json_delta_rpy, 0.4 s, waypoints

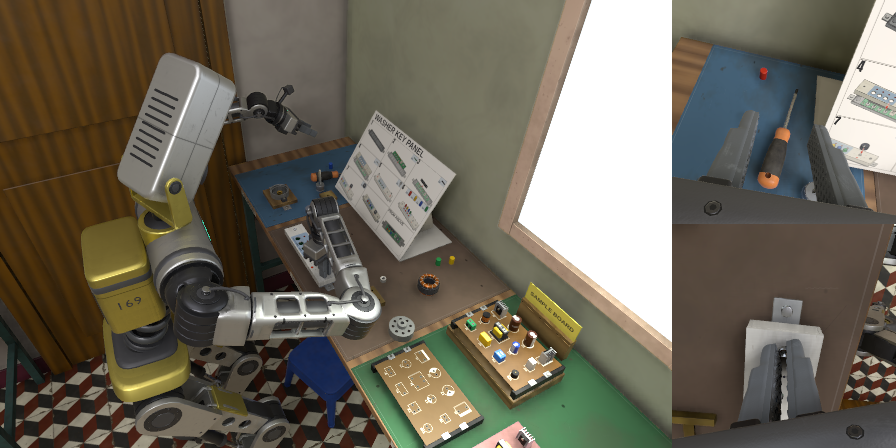R 391 -7 40, 0 -1 -100, -94 -35 1, 7. L 559 458 200, 81 1 -59, 1 -100 -1, 40. Base. Camera 27 -795 932, 34 69 -64, 90 -45 0

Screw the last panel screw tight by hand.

{"right": {"position": {"x": 0.8, "y": 0.0, "z": 1.1}, "rotation": {"roll": 0.1, "pitch": 0.0, "yaw": 0.4}, "grip": 0.20}, "left": {"position": {"x": 0.2, "y": -0.1, "z": -0.1}}}
